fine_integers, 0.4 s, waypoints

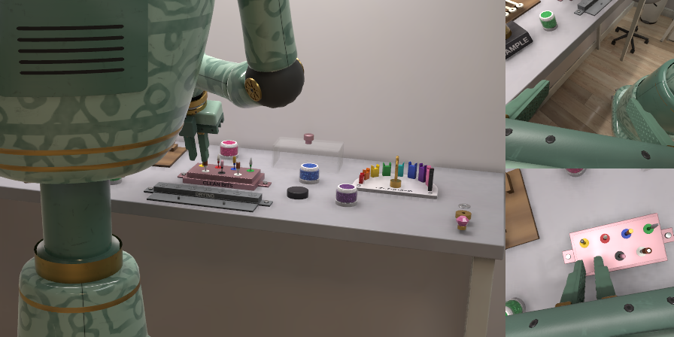R 433 -254 59, 34 -19 -92, -49 -87 0, 14. L 331 149 61, 9 -77 -63, -98 5 -20, 110. Base. Camera -1159 29 554, 92 -23 -31, -24 -97 2
43313,-25386,5923,28906,-7572,5840,1415,33137,14905,6080,16122,-18647,9753,11000,0,0,0

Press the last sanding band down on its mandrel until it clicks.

43300,-25865,7574,29044,-7622,5592,4267,33361,14771,6053,16135,-18644,9717,11000,2,-2,1
